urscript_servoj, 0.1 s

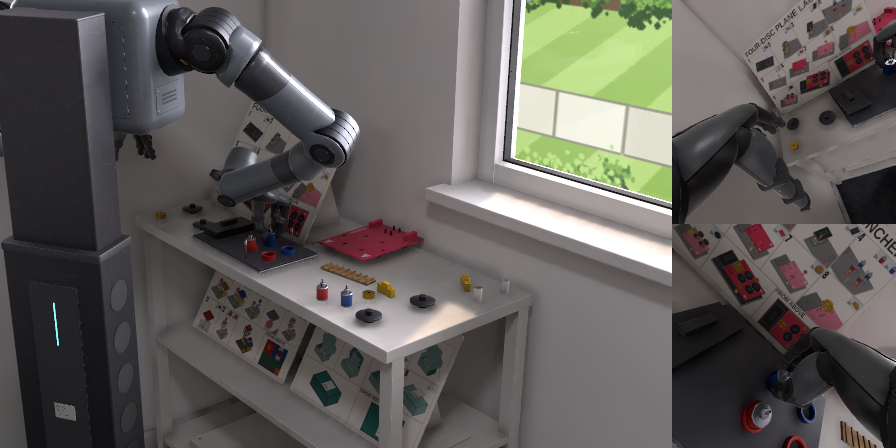R joints 17 52 -74 109 -9 -69 107, 436 -174 43, 2 2 -100, 94 -35 1, 17, tips 17 30 123, 25 63 125, 6 63 125, -14 43 56. L joints -16 31 -23 136 13 -72 15, 419 180 194, 0 0 -100, -94 34 0, 96, tips 17 13 122, 29 -106 123, 6 -107 125, -18 -107 121. Torso joints 771. Base. Camera -1542 -1036 849, 89 31 -34, 33 -94 0
servoj([0.2978, 0.9036, -1.2906, 1.9064, -0.1554, -1.2099, 1.8648]) # right
rq_move(211) # right
set_thumb([0.017, 0.030, 0.123]) # right
set_index([0.025, 0.063, 0.125]) # right
set_middle([0.006, 0.063, 0.125]) # right
set_ring([-0.014, 0.043, 0.056]) # right
servoj([-0.2717, 0.5424, -0.3995, 2.3813, 0.2343, -1.2504, 0.2639]) # left
rq_move(0) # left
set_thumb([0.017, 0.013, 0.122]) # left
set_index([0.029, -0.106, 0.123]) # left
set_middle([0.006, -0.107, 0.125]) # left
set_ring([-0.018, -0.107, 0.121]) # left
set_torso([0.771])
set_base([0.000, 0.000, 0.0000])

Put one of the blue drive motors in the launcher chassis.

servoj([0.2963, 0.8973, -1.2919, 1.8934, -0.1598, -1.2025, 1.8677]) # right
rq_move(250) # right
set_thumb([0.018, 0.037, 0.121]) # right
set_index([0.025, 0.057, 0.124]) # right
set_middle([0.006, 0.058, 0.123]) # right
set_ring([-0.013, 0.043, 0.056]) # right
